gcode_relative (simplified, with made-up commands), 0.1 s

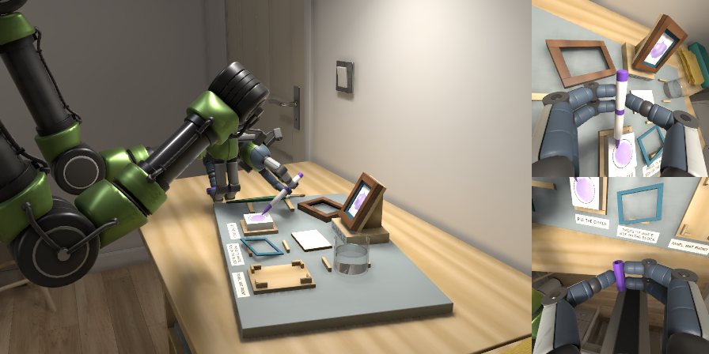R 453 85 993, -7 20 -98, 22 -95 -21, 7, tips 0 -13 129, 12 11 130, -12 12 130. L 636 218 943, 67 -44 -60, -13 -86 49, 6, tips 0 12 128, 12 -11 130, -12 -11 130. Base. Camera 384 -812 1310, 17 94 -30, 98 -18 -2

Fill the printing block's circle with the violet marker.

T1 G91 G1 X0.0 Y0.0 Z0.0 A0.0 B0.0 C0.0 S0.0
T2 G91 G1 X0.5 Y-6.2 Z0.2 A0.0 B0.0 C0.0 S0.0
